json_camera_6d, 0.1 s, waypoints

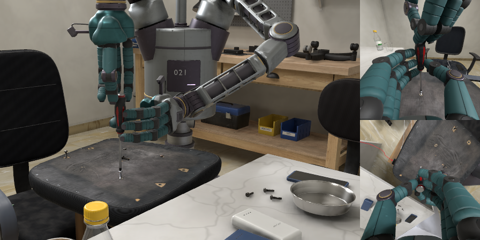R -190 -76 1246, -1 97 24, -1 -24 97, 15, tips 0 -21 230, 37 7 232, 0 22 234, -37 19 234. L -166 11 1280, -60 19 -78, -80 -16 58, 18, tips 0 26 232, 37 -26 234, 0 -20 235, -37 -14 234. Camera 461, 1 -97 -25
{"right": {"position": [-0.190, -0.076, 1.246], "rotation": [-1.000, -0.005, -0.008, -0.006, -0.242, 0.970], "gripper": 0.015, "thumb": [0.000, -0.021, 0.230], "index": [0.037, 0.007, 0.232], "middle": [0.000, 0.022, 0.234], "ring": [-0.037, 0.019, 0.234]}, "left": {"position": [-0.166, 0.011, 1.280], "rotation": [0.011, -0.968, -0.249, -0.800, -0.158, 0.578], "gripper": 0.018, "thumb": [0.000, 0.026, 0.232], "index": [0.037, -0.026, 0.234], "middle": [0.000, -0.020, 0.235], "ring": [-0.037, -0.014, 0.234]}}

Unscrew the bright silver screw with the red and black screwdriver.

{"right": {"position": [-0.189, -0.075, 1.247], "rotation": [-1.000, -0.012, 0.023, 0.025, -0.243, 0.970], "gripper": 0.001, "thumb": [0.000, -0.020, 0.230], "index": [0.037, 0.007, 0.232], "middle": [0.000, 0.020, 0.234], "ring": [-0.037, 0.017, 0.234]}, "left": {"position": [-0.167, 0.012, 1.280], "rotation": [0.008, -0.968, -0.251, -0.799, -0.157, 0.580], "gripper": 0.004, "thumb": [0.000, 0.021, 0.230], "index": [0.037, -0.023, 0.234], "middle": [0.000, -0.019, 0.234], "ring": [-0.037, -0.011, 0.234]}}
